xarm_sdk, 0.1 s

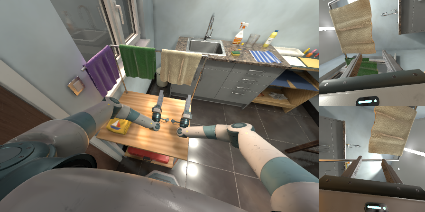R 714 -63 1009, 93 1 37, -37 0 93, 69. L 713 145 1008, 93 0 37, 37 0 -93, 70. Base. Head 14 52. Camera 134 20 1619, 59 15 -79, 24 -97 0
right.set_servo_cartesian([713.8, -63.2, 1009.2, 68.3, -0.1, 90.4])
right.set_gripper_position(461)
left.set_servo_cartesian([713.3, 144.8, 1008.0, -68.0, 0.2, -89.9])
left.set_gripper_position(467)
base.move(0.0, 0.0, 0.0)
head.move(14.1, 52.0)

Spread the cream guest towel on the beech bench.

right.set_servo_cartesian([712.5, -63.3, 1010.1, 68.2, -0.1, 90.4])
left.set_servo_cartesian([712.0, 144.8, 1009.0, -67.9, 0.2, -89.8])
base.move(18.2, 8.5, 0.0)
head.move(14.2, 52.0)
